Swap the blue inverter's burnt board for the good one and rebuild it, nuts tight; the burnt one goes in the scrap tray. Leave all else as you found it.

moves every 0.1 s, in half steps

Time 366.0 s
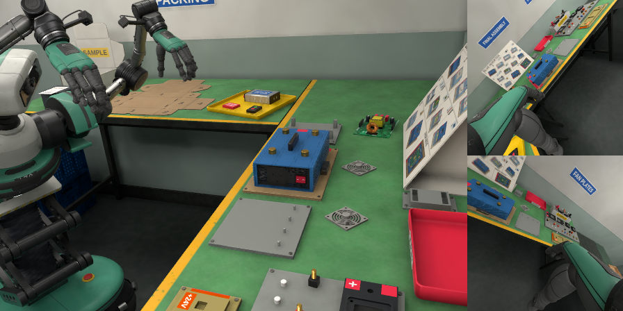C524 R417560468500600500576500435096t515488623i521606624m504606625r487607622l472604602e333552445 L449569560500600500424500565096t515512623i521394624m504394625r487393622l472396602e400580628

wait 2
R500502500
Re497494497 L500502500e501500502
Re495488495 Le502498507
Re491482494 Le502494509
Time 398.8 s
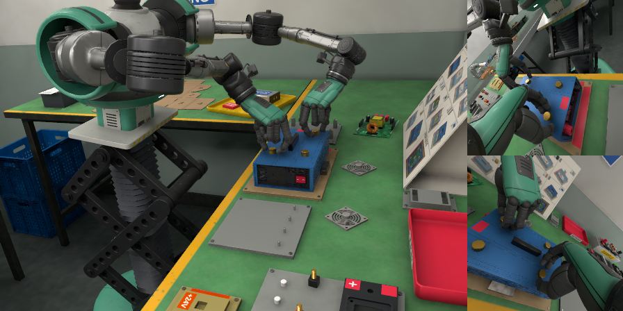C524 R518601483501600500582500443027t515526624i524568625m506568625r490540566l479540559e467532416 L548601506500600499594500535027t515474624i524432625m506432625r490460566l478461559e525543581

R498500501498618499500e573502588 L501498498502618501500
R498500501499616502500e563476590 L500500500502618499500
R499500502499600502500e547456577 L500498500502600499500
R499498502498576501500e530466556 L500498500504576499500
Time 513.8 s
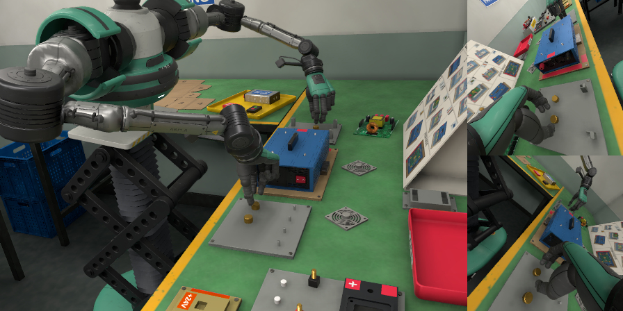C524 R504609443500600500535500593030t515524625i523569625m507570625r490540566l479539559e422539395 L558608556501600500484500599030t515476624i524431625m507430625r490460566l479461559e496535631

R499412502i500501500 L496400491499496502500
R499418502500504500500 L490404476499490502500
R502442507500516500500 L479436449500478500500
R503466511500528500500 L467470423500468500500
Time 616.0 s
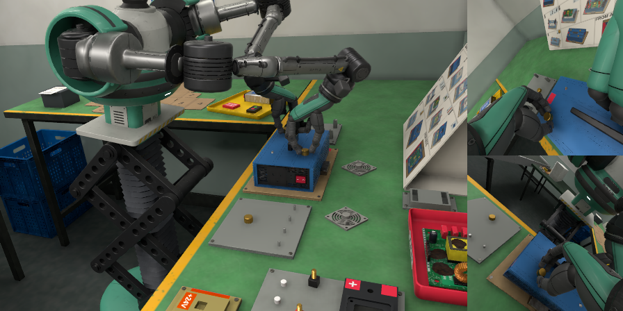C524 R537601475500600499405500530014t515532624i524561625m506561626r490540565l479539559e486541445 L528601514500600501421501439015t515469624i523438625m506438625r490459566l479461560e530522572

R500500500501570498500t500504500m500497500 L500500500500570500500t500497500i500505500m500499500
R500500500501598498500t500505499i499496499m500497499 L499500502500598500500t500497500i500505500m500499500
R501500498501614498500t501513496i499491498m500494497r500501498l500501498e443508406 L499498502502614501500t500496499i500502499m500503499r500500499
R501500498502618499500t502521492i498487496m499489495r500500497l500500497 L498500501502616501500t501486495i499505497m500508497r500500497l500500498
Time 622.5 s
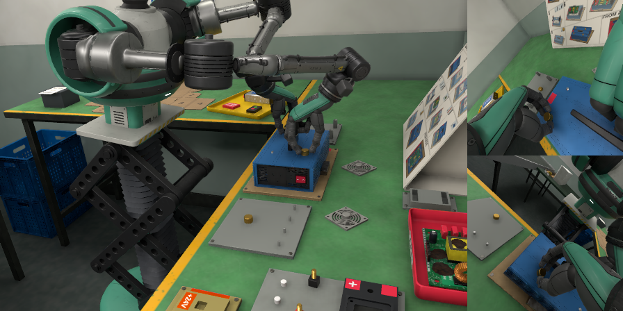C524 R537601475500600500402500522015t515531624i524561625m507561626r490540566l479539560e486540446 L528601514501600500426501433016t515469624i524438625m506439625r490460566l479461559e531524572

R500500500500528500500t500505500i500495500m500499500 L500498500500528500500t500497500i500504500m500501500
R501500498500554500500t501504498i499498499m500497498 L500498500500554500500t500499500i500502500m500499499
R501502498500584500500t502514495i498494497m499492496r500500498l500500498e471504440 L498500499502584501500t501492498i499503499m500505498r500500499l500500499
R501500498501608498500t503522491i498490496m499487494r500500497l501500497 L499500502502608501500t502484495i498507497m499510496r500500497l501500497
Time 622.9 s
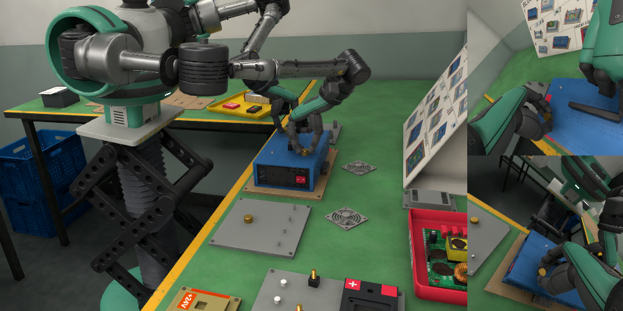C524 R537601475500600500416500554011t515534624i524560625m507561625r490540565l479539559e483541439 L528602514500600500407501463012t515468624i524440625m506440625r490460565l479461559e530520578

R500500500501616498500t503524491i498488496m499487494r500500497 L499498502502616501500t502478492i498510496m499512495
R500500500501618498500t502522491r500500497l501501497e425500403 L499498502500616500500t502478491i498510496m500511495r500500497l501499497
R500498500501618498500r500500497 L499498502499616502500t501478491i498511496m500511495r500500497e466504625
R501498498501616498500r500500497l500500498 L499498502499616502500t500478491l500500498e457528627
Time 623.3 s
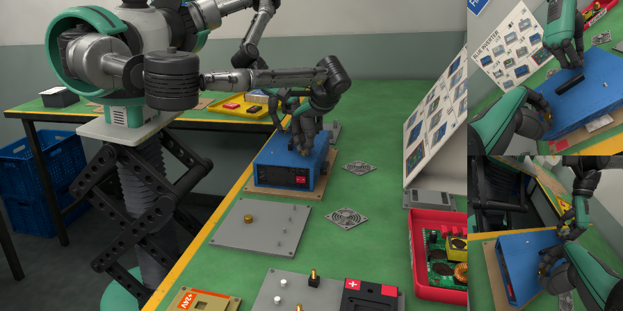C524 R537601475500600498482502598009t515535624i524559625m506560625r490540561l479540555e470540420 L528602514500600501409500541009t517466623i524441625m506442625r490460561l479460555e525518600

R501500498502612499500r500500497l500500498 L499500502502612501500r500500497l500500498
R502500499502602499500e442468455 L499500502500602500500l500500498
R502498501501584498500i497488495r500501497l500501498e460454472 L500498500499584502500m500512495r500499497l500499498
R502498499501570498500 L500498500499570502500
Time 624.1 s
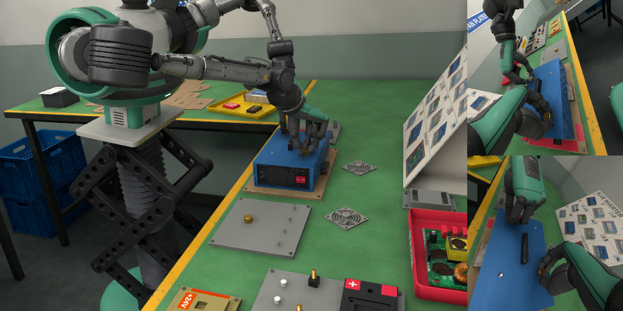C524 R537601475500600500581500559009t515534624i524558625m506559625r490542557l478541552e455527409 L528601514501600501498499600008t516465623i524441625m505442625r490458557l478459552e518519614

R502500499500566500500m500489495r500502499e497536497 L502498501502566501500r500499499e513562499
R502500499500582500500e508556502 L502500501502580501500
R502500499498602499500 L502500499502600501500
R502500499500614500500 L502500499501614502500
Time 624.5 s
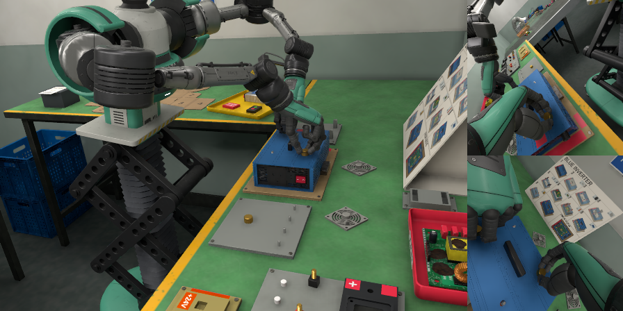C524 R537601475500600500600500507009t515534624i524558625m507559625r490543556l478541551e457536410 L528601514501600501551499586008t516465624i524441625m505442625r490458556l478458551e522529610

R502500499500616500500 L502498499501618502500t499479491l500500499
R502498499501600498500 L501498498501602502500
R502498499498576499500e552510545 L501498498502578501500
R501498498498546499500 L501498498502544501500
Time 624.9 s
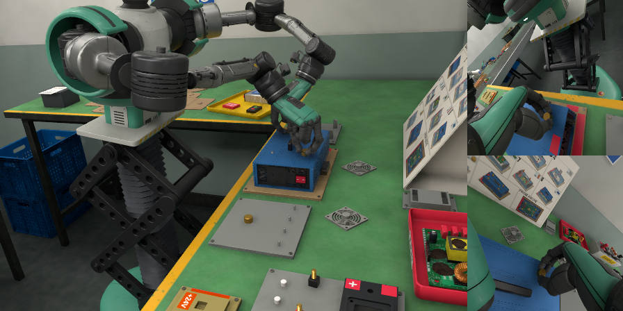C524 R537601475501600500582499443009t514534624i524558625m507559625r490543556l478541551e468540419 L529601514500600500594500534008t516465623i524441625m505442625r490458556l478458551e529534595

L500498500501520498500
Lt498479492m501511495r500499500
hold
Lt497484494i498508497m501509496
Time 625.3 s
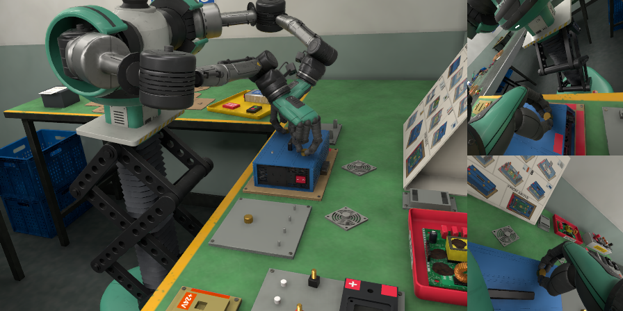C524 R537601475501600499577499436009t514534624i524558625m507559625r490543556l478541551e470540421 L529601514500600499597500526008t515465624i524442625m506442625r490457556l478458551e529534593

Rt503515495i499494498m499493497 Lt498491497i499504499m500505498
Rt500503500i500499500m500499500 L500498500502498501500t500498500i500501500m499501500
Rt500499500i500501500m500501500 Lt501500500i500499500m499500500
R501500496499498502500t500499500i500502500m500502500 Lt501501500i500499500m500499500
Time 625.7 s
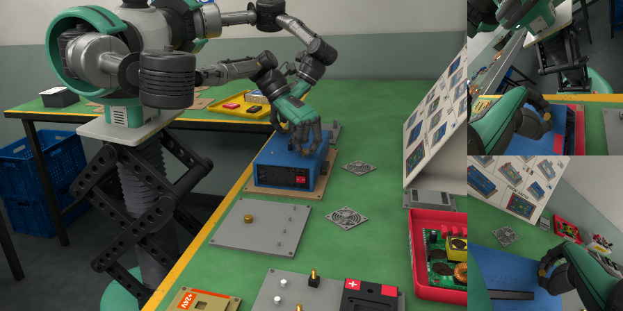C524 R537601475501600499577499436012t514532625i524558625m507560626r490543556l478541551e470540421 L529601514500600500596500526012t515467624i524440625m505441626r490457556l478458551e529534593

R501500498499490502500t500499499m500502499 L501500498500492500500t500501499i500498499m500499499
R501500498500476500500t500499499i500503500m500503500 L500500500500476500500t500502499i500498499m500498499e495494519
R500500500502452501500t500495499i500506500m500506500r500498502l500499502 L500500500501452498500t500506500i500493500m500492499r500501502l500501502
R500500500501420502500t501495500i500506500r500499504l501497503e446486454 L500498500501420498500i499492501r500503504l500501503
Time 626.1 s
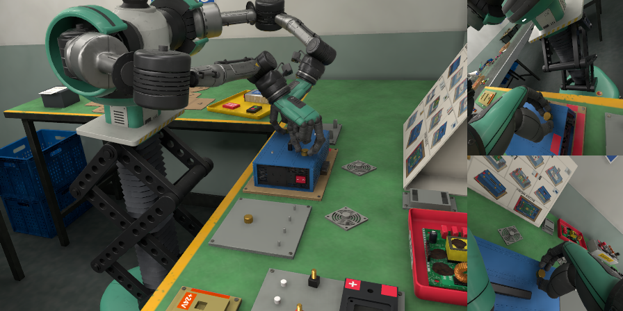C524 R537601475501600499586499449020t514528624i524562625m507564625r490543556l478541552e467539418 L529601514500600501591499542018t516470623i524436625m505437625r490457556l478459551e528533597

R498500499499396502500t501496500i500505500m500504500r500497504l500498505 L498498501499396498500i500495501m501495500r500504505l501502506
R498498499500386500500t501499500r500499505e434482453 L497498503498388499500i500499500r500501506l500500504e460480586
R498500501502390501500r500500504l500500502e453466468 L498498501496392499500i500501500r500500504l500500502
R500500500502404501500r500500504l501500502e475452485 L500498500496404499500r500499503l500500502
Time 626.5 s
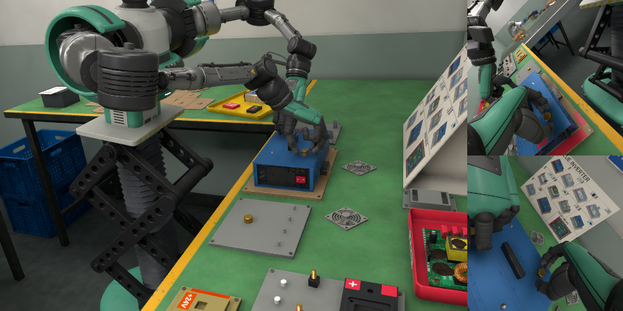C524 R537601475499600499598501520027t515525624i524567625m507568625r490541562l478539557e456535409 L529601514501600501540499592027t516474624i524432625m506432625r490460563l478460556e521529612

R502498501502416501500t500501501r500500502e494452498 L498498499498416499500r500500502
R502496499502422499500r500500502l501500502 L498500501498424499500r500500502e483484524
R502498499502424499500r500500502 L496500501500424500500l501500501
R501500498502426501500l500500501 L498500499500424500500l501500501
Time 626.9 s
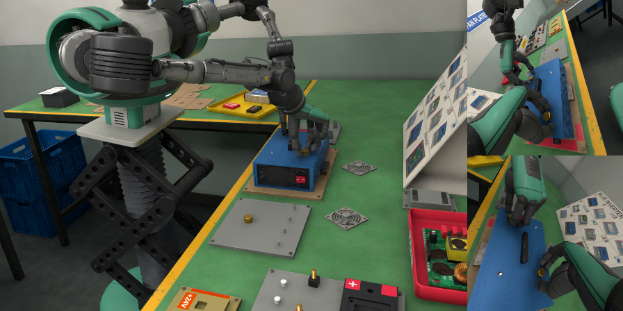C524 R537601475500600499573501569027t515526625i524567625m507568625r490541565l479539559e455531409 L528602514500600501486499599027t515474624i524432625m506432625r490460566l478460558e518526618

R502496501502422501500l500500501e523532515 L501496498498422499500
R499500502500412500500 L501500498498414499500l500501501
R499498504500402500500 L501500498499404498500
R499502504500394500500 L501502498499392498500
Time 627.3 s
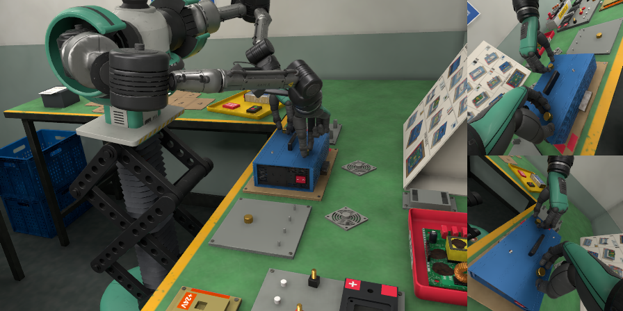C524 R537601475500600499522501598027t515526625i524567625m507568625r490540566l479539560e462538413 L528601514500600501433499574027t515474624i524432625m506432625r490460566l479461559e520528614

R502500501500388500500e577518569 L502500499499386498500
R500500500499382502500 L501500496501382498500
R500498500498382501500 L501500498501382498500e540520374
R499500502498382501500 L498502499500382500500e529520379
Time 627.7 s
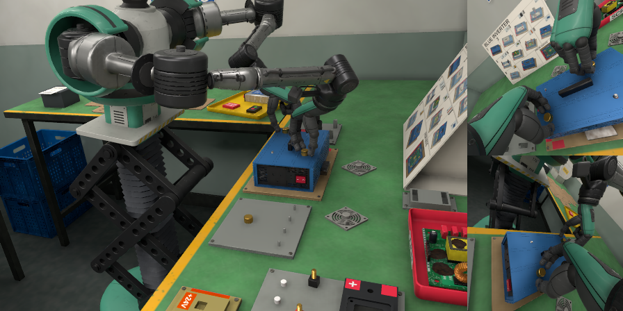C524 R537601475501600500446500584027t515526625i524567625m507568625r490540566l479539560e477541429 L528601513500600499400500504027t515474624i524432625m506432625r490460566l479461559e529532594

R500500500498382499500 L500500500500382500500e517492384
R500498500498398499500 L499498498502398501500e508468401
R498498499496420501500 L499496498502420501500e500458423
R499498498496452501500 L498498499502452501500
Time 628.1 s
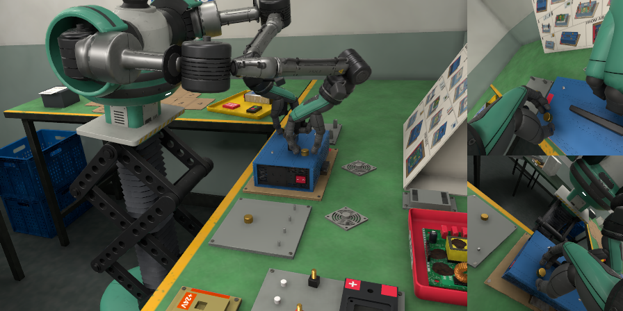C524 R537601475500600501405500530026t515526625i524567625m507568625r490540566l479539560e486540444 L528602513501600500421500439027t515474624i524432625m506432625r490460566l479461559e531528575

L500498500502478501500e499486481
R501500498498496499500
R500500500
hold
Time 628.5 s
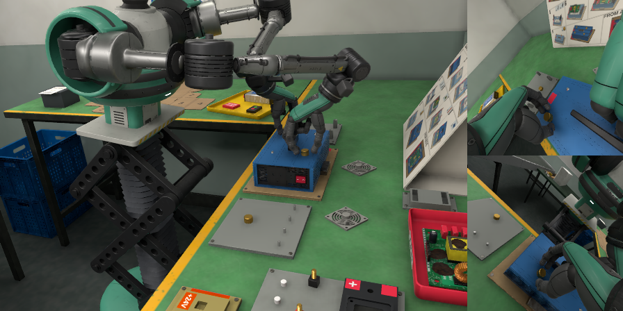C524 R537601475500600500402500521026t515526625i524567625m507568625r490540566l479539560e487540446 L528601514500600501427501432027t515474624i524432625m506432625r490460566l479461559e531527573

Rt500505500i500498501m500497501 Lt500497500i500504500m500503500
Rt500506500i500497501m500495501 Li500505500m500504500e499490498
R500500500500502500500t500506500i500496500m500495500 L498498499500502500500t499497500i500505500m500504500
R502500501500504500500t500505500i500494500m500493500 L498498499500504500500t499497500i500505500m500504500e497480495
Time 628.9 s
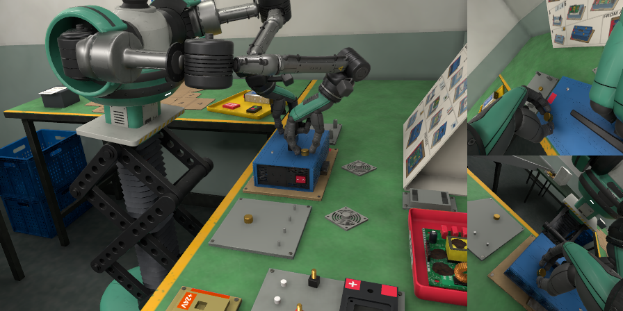C524 R537601475500600500402500521018t515531625i524564626m507563626r490540566l479539560e486540446 L528601513500600500427501432020t515471624i524437625m506436625r490460566l479461559e531525572

R499500502500510500500t500505500i500494500m500494500 L498500501500510500500t500497500i500505500m500504500e498478501
R499500502501522498500t500500499i500494500m500499500 L499498502500524500500t500497500i500505500m500504500
R500500500501544498500t500504498i499498499m499497498 L500498500500544500500t500497500i500500499m500499500
R501500498500576500500t501514495i498494497m499492496r500500498l500500498e475502448 L500500500500576500500t500499500m500499500
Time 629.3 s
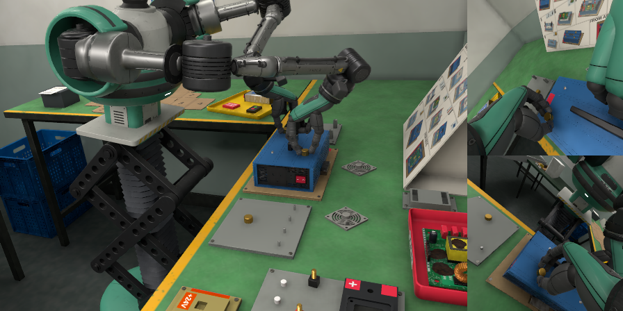C524 R537601475501600500407501537013t515532624i524560626m507561626r490540566l479539560e485540443 L528601514500600501417501445014t515468624i524440626m506439625r490460566l479461559e530522574

R500500500500602500500t502522493i498491496m499488495r500500497l501500497 L498500499500602500500t501494498i499506498m500504498
R500498500501614498500m500490496r500500497 L499498502502614501500t502485495i498511497m500509497r500500497l501499498
R500498500501618498500t502521492i498489496m500490495r500500497l501501497e427500401 L499498504502616501500t502477491i497514496m500512495
R500498500501618498500t502523491i497488496m499489495r500500497 L499498502500618500500r500500497l501500497
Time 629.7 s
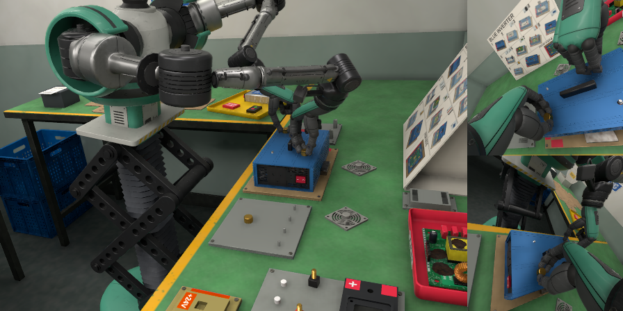C524 R537601475501600499456501590009t516535624i524560625m507559625r490540563l479539556e475541426 L528601514500600501401500516009t516466623i523443625m506441625r490460564l479460558e528518592

R500498500502616499500t501524490m499488494r500500497l500500498e419484418 L497498503499616502500i498512496r500500497l500500498e458526630
R500498500502612499500t501524490i497487495r500500497l500500498 L499500504499612502500r500500497l500500498
R502498501502606499500m500489495l500500498 L501500504499606502500m499511495r500500497l500500498
R502498501501590498500r500501497l500501498e453458467 L501500502500590500500m499512495r500500497l500499498
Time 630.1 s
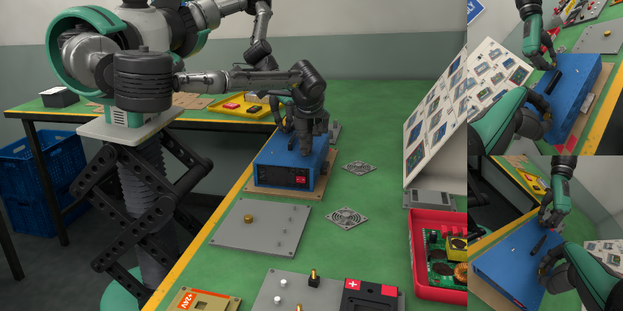C524 R537601475500600499532501595009t516535624i524560625m506558625r490540559l479540553e460537412 L528601514500600501441499581009t516465623i524443625m506440625r490460560l479460555e520521613

R502498501501574498500 L502500501500574500500
R502498501500566500500e484448491 L502500501499564502500r500499498l500499498
R502498499502564501500t500525490r499501499l500501499 L504500501499560502500e499490496
R502500501500562500500 L504500501500560500500e503522503
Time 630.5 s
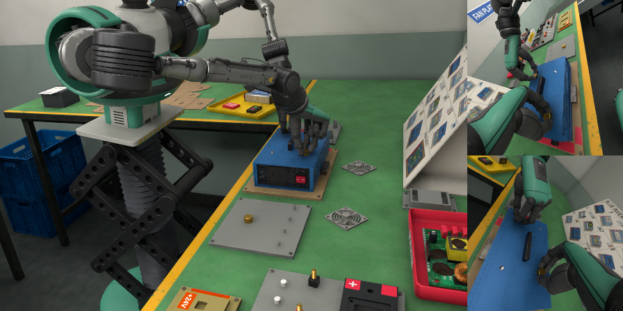C524 R537601475500600499573500569009t516535624i524560625m506558625r490541557l479541552e456528410 L528601514500600501485499599009t516466623i524443625m506441625r491459558l478459553e518516614

R502500501500562500500e496498499 L504498501502562501500r499499499l500499498e510554509
R502500501500564500500t499525490r500501499l500501499e495530495 L504498501502564501500e510562503
R502500501500576500500e501558498 L504500501502576501500e518562486
R502500499500596500500 L502500501502596501500t500479492i497512495m500510495r500499499
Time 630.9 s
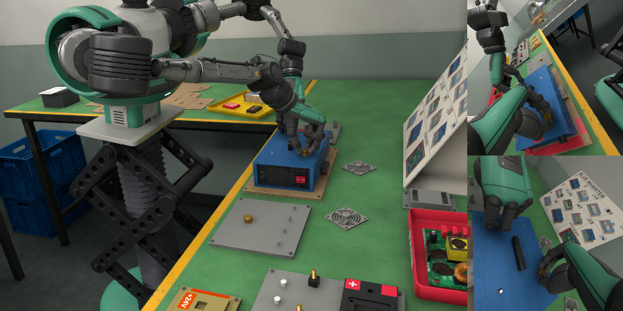C524 R537601475500600499595500530009t515535624i524559625m506558625r490543556l478542551e455531409 L528601514501600501530499595009t516466623i524443625m506441625r490458557l478458551e520527614

R502500499500612500500 L502500501501612502500
R504500499501618498500 L502500499501618502500e540522414
R502498499499608498500 L502500499501606502500
R503498497498586499500 L502500499502584501500
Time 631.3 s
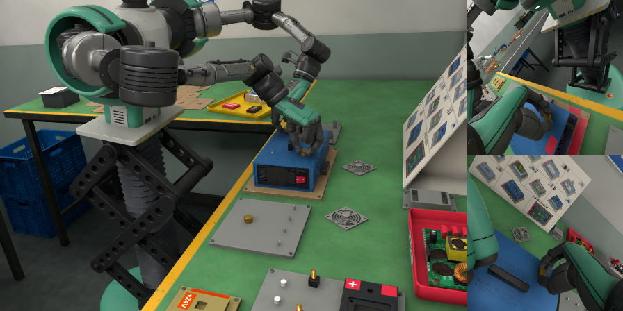C524 R537601476501600500590499457009t514534624i524559625m506558625r490543556l478542551e465537416 L528601514500600500587500549009t516466624i524443625m507441625r490458556l478458551e527533599

R503498497498556501500i498489496 L501498498502554501500
R503498497499526502500 L501498498501526498500e507496475
hold
Rt504526489
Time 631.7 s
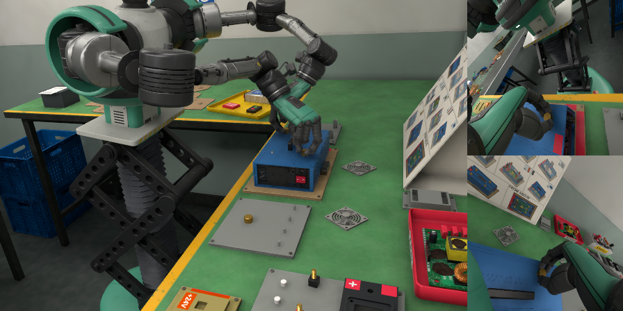C524 R537601476501600500577499436009t513534624i524558625m506559626r490543556l478542551e470539421 L528601514500600499597500526009t516466624i524443625m507441625r490458556l478458551e529533593

hold
Rt503520493i499493497m499491496 Lt500483494i498509497m499507497
Rt501507498i499498499m500497499 Lt500494498i499503499m500503499
Rt499500500i500501500m500501500 Lt500501500i500499500m500499500
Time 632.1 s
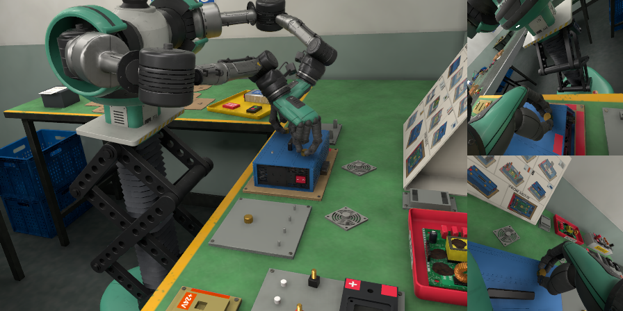C524 R537601476501600500577499436010t514533625i524558625m506559626r490543556l478542551e470539421 L528601514500600500597500526010t516467624i524443625m506441625r490458556l478458551e529533593

Rt499499500i500501500m500502500 L501498498502498499500t500501500i500499500m500499500
R501500496499496502500t500499500i500502500m500502500 L502498499502494499500t500501500i500498500m500498500
R499500498499482502500t500499499i500503500m500503500 L502500501500482500500t500502500i500498500m500498500
R499502498499462502500t500496499i500506500m500506500r500499501l500499501 L500500500500462500500t499505500i500493500m500494500r500501501l500501501
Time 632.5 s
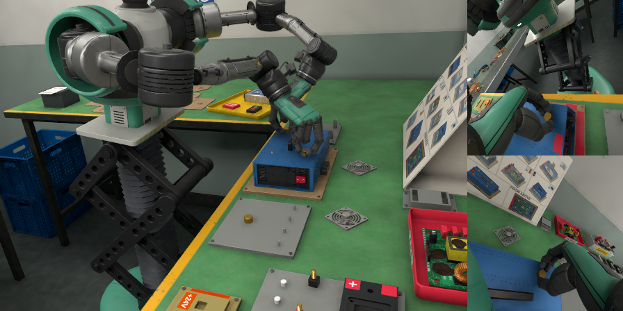C524 R537601475501600500580499440016t513530625i524561625m506561626r490543556l478542551e469539420 L529601513500600500595500531015t516469624i524439626m506438625r490458556l478458551e529533594

R499502498500430500500t501495499i500506500m500507499r500497503l501497503e455484459 L499500502501430498500i500491499m500494500r500503503e480494559
R498500499500402500500m500505500r500498506l500499504 L499498502501402498500i499492499r500501506l500501504
R498498499500388500500t501499500l501498504 L499498502498388499500i499497500r500501505l501501503e462482585
R498498501499388502500r500500503l501499505e445476464 L498498501498388499500i500501500l501501506
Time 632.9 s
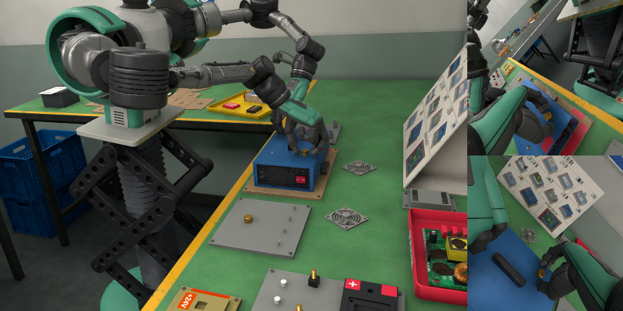C524 R537601475500600499600500495027t514525624i524567625m506568625r490540561l478540555e459536411 L529601514501600501561499579026t515473624i524431625m506433625r490460561l478460554e524531608

R500498500502400501500i500501501r500500502 L498500501498400499500r500500502
R502498499502414501500r500500502l500500503 L498500501498414499500i500501500r500500502l500501504
R502500499502422501500r500500502 L498500501498422499500r500500502l500500502
R502498499502424501500r500500502 L498498499498424499500r500500502
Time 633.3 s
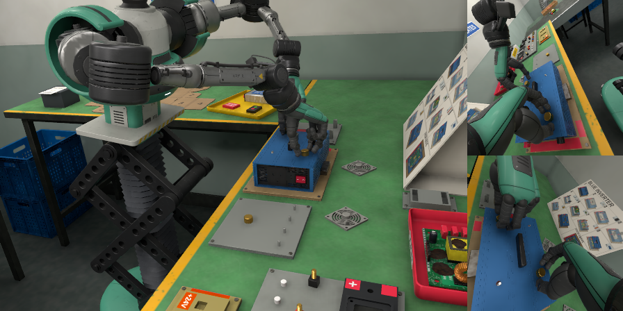C524 R537601475500600499583501555027t514526624i524568626m506568626r490540564l479539559e454533408 L528601514500600501502499600026t515473624i524432625m506432625r490460564l478461559e518527617

R500500500502424501500r500500502e514512508 L498500499500424500500r500500502
R500500500500422500500 L498500499501424498500
R499498502500416500500 L498500499501416498500
R499500502502406501500e547532533 L501498498499406498500
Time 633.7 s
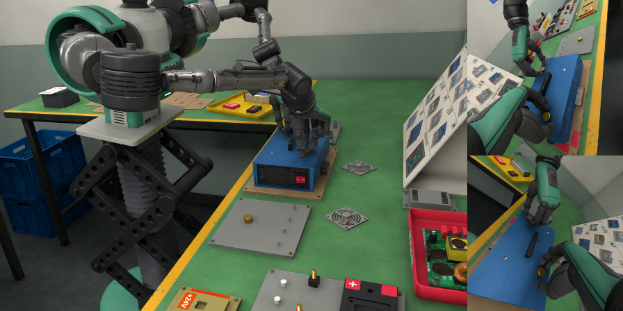C524 R537601475500600499543501590027t514526624i524568626m506568626r490540566l479539559e458537411 L528601514500600501451499587026t515473624i524432625m506432625r490460566l478461559e518528617

R499500502502396501500 L501498498499396498500
R502500501500388500500 L501498496499388498500
R500500500500384500500e580510578 L501500498499384498500e549514389
R500500500499382502500 L502500499499382498500
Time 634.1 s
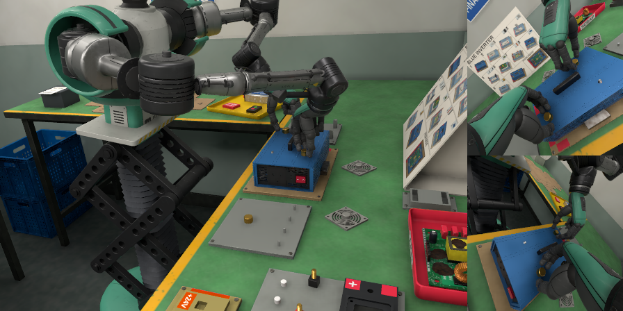C524 R537601475501600500470500595027t514526624i524568626m506568626r490540566l479539559e472542423 L528601514500600500405500530026t515473624i524432625m506432625r490460566l478461559e526531602

R499498502498382499500 L501500498501382498500e533522378
R499498502498382499500 L499500498500382500500e522502382
R500498500496392499500 L498500499502392501500e510474393
R498498499496414501500t501500500m500501500 L500498500502412501500e502458418
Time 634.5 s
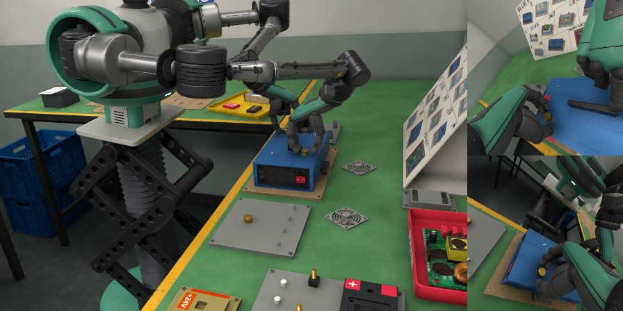C524 R538601475501600501411500546026t514526624i524568626m506566625r490540566l479539559e484541441 L528602513501600499411500454026t515473624i524432625m506432625r490460566l478461559e531531580

R498500499496442501500 L498498499502442501500e498466446
R501500498496472501500 L498498499502472501500
R501500498498490499500 L500498500
hold
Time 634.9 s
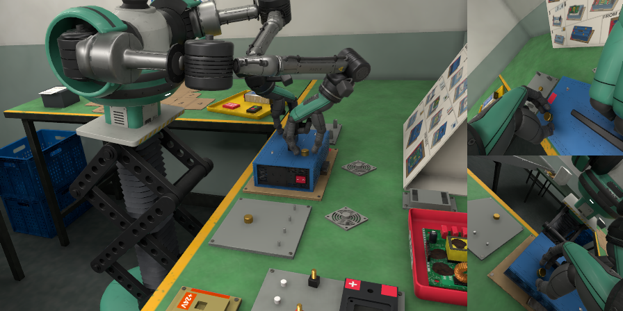C524 R537601475500600500402500521027t515526624i524568626m506568625r490540566l479539559e487540446 L528601513501600500427501432026t515473624i524432625m506432625r490460566l478461559e531527573

L500500500500500500500
hold
hold
Rt500502500i500496500m500498500 Lt500499500i500501500m500502500e499490498
R500500500500502500500t500504500i500493500m500495500 Lt500497500i500504500m500505500
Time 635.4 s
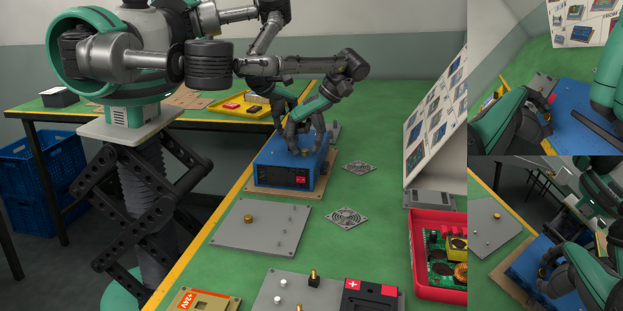C524 R537601475500600500402500521026t515526624i524567626m506567625r490540566l479539559e486540446 L528602513501600501427501432025t515473624i524433625m506433625r490460566l478461559e531527573

R500500500500504500500t500504500m500495500 L498498499500504500500e497480495
R500500500500508500500t500504501i500493500m500495500 L498500501500508500500t500497500i500504500m500505500e497476497
R500498500500520500500t500503501i500493500m500495500 L499498502500520500500t500497500i500504500m500505500
R500498500500538500500t500504500i500497499m500495500 L500498500500538500500i500504500m500505500
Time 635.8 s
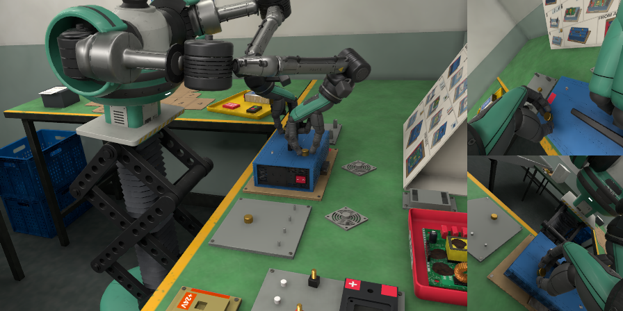C524 R537601475500600500404500527015t515531625i524559627m506562626r490540566l479539559e486540445 L528601514501600500423501437016t515470624i524438625m506439626r490460566l478461559e530523573

R500500500501570498500t500506500i499499499m500500499e479504449 L500500500500570500500t500497500i500504500m500500499
R502500501501598498500t500503499i499498499m500498499 L500500500499598502500t500497500i500499500m500499499
R501500498501614498500t501510497i498491498m500494498r500500499 L498500501502614501500t500501501i500501500m500501500
R500500500501618498500t501519493i497485496m499488496r500500497l501500498e429502402 L498498501502616501500t501493498i499505499m500506499r500500499l500500499
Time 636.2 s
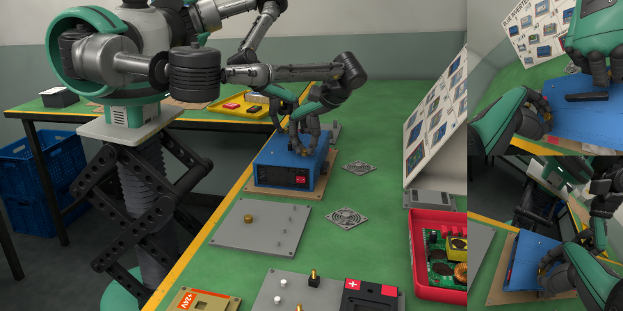C524 R537601475501600499436501577011t515534625i524559626m506560626r490540566l479539559e479542432 L528602514500600500400500492014t515468624i524438626m506439625r490460566l478461559e529519585

R500500500502618499500t502525490i496482494m499486494 L499498502502616501500t501483494i498510497m499510496r500500497l500500497
R502498499502616499500r500500497l501501497e421488418 L498500501499616502500t502477490i498513495m499513494l501500497e461520628
R502500499502614499500i497484493m500489494r500500497 L499500502500614500500t502479491r500500497e458526617
R502500499501610498500r500500497l500500498 L499500502499610502500t502479491i498512495m500513494r500500497l501499498
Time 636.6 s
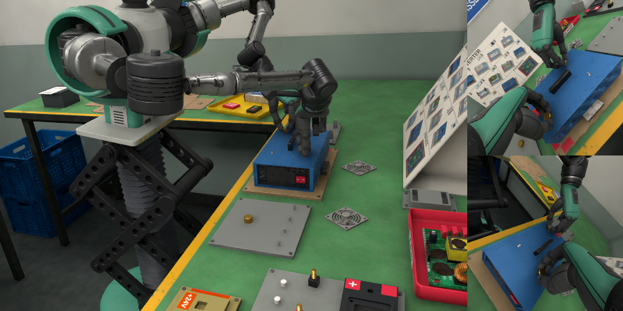C524 R537601475500600499511501599008t515534625i524557626m506558625r490540562l479540556e464540415 L528601514500600501425500566008t516465623i524441625m506441625r490460563l479461557e522521609

R502498499501594498500m500490495r500500497l500500498e448462461 L500500500499594502500t502479492m500514494l501500498
R503498497501576498500e468452479 L500498500499576502500i497512496r500500497l500500498
R502498499501564498500t503525489i496486494r500501497l500501498 L500498500499564502500l500500498
R502498499501562498500 L500500500501560502500r500499497l500500498e500486494
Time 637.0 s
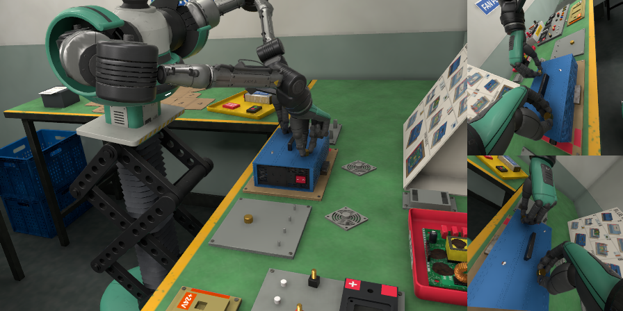C524 R537601475500600500563500578008t514534624i526556626m506558625r490540559l479540554e456532409 L528601514501600501473500596009t516465623i524441625m507441626r490460560l479460554e518517614

R502500499500562500500t504526489l500501498 L500500500502560501500e505524504
R502500499500562500500e496492499 L500500500502562501500l500499498e510552509
R502498499498562499500t505525490m499489495r500501499e495522496 L499500502501564502500e510556503
R501502498498572499500e499560496 L500502500501572502500t501478491r499499499e517564490
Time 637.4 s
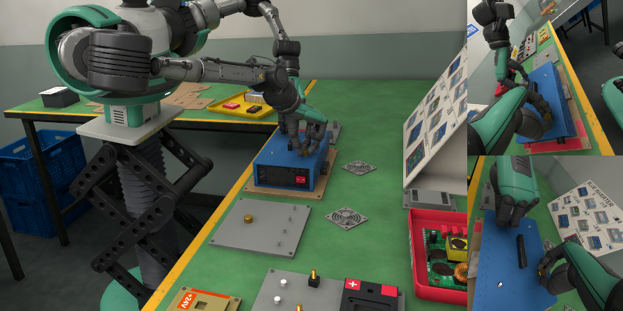C524 R537601475500600500589500545008t514534624i526555625m506558625r490541557l478541552e455530409 L528601514501600500515499599009t516466624i524441625m507442625r490459557l479459552e519524614

R503498497498592499500e516556509 L499500502501590502500
R503500497498610499500r499501499l500501499 L499500502501608502500
R502498499499618498500 L500500500502618501500r500499499l500499499
R502498499499610498500e569514552 L500500500502610501500
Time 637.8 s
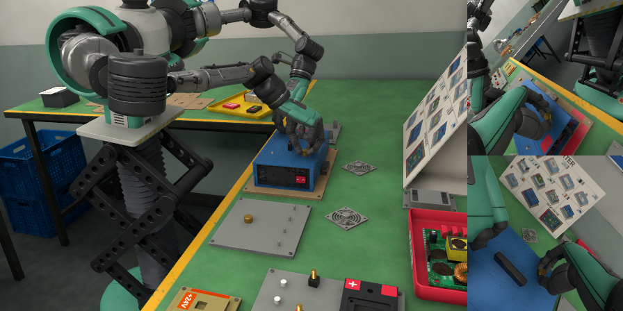C524 R537601475500600500597500477008t514534624i526555625m506558625r490542556l478542551e461539413 L529601514501600500575500566009t516466624i524441625m507442626r490458557l478459551e525532604

R502498499498590499500 L500500500502588501500
R501498498498562499500 L500500500502560501500
R501498498500532500500 L500500500502530501500
Rt506526490r500501500
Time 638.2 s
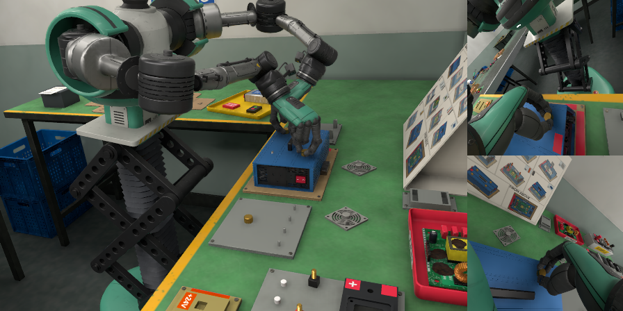C524 R537601475501600500577499436008t514534624i526555625m506558625r490542556l478542551e470542420 L529601513500600500596500526009t516466624i524441625m507442626r490458556l478458551e529534593

hold
hold
Rt503516495i497492497m500494497 Lt500486495i499507497m499508496r500499500
R502498499499498502500t500503499i499499499m500499499 Lt500498500i500501500m500501500r500499500
